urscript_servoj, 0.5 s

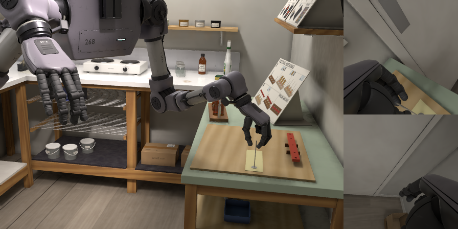R joints 25 47 128 47 -105 28, 483 -393 363, 0 0 -100, 100 0 0, 96, tips 15 -12 123, 26 105 124, 5 106 125, -16 106 122, -40 102 103. L joints -3 12 117 0 -78 20, 451 344 102, 0 0 -100, -96 -27 0, 16, tips 15 -31 124, 22 -62 125, 5 -61 125, -11 -41 66, -27 -38 59. Torso joints 685. Base. Camera 1151 -757 571, -68 68 -28, 70 71 2
servoj([0.4361, 0.8172, 2.2371, 0.8277, -1.8243, 0.4838]) # right
rq_move(0) # right
set_thumb([0.015, -0.012, 0.123]) # right
set_index([0.026, 0.105, 0.124]) # right
set_middle([0.005, 0.106, 0.125]) # right
set_ring([-0.016, 0.106, 0.122]) # right
set_little([-0.040, 0.102, 0.103]) # right
servoj([-0.0588, 0.2056, 2.0478, -0.0022, -1.3691, 0.3520]) # left
rq_move(212) # left
set_thumb([0.015, -0.031, 0.124]) # left
set_index([0.022, -0.062, 0.125]) # left
set_middle([0.005, -0.061, 0.125]) # left
set_ring([-0.011, -0.041, 0.066]) # left
set_little([-0.027, -0.038, 0.059]) # left
set_torso([0.685])
set_base([0.000, 0.000, 0.0000])

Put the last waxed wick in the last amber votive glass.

rq_move(255) # left
set_thumb([0.015, -0.038, 0.124]) # left
set_index([0.020, -0.051, 0.126]) # left
set_middle([0.005, -0.052, 0.125]) # left
set_ring([-0.011, -0.040, 0.065]) # left
set_little([-0.027, -0.037, 0.059]) # left
